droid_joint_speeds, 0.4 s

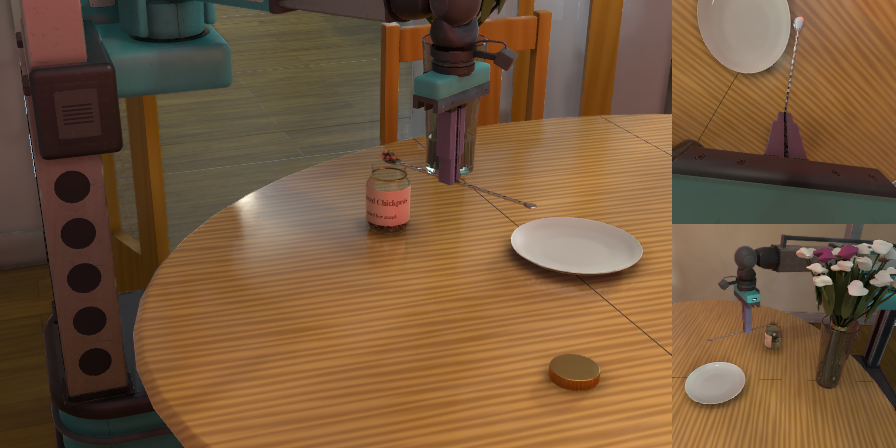R joints 66 94 235 0 -94 -4, 360 -688 124, 1 0 -100, -88 -48 -1, 3. Torso joints 573. Camera -240 -1959 686, 28 86 -42, 95 -31 -1

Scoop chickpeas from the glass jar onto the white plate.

[0.00, 0.00, 0.008, -0.01, -0.02, 0.03, 1.00, 0.000]
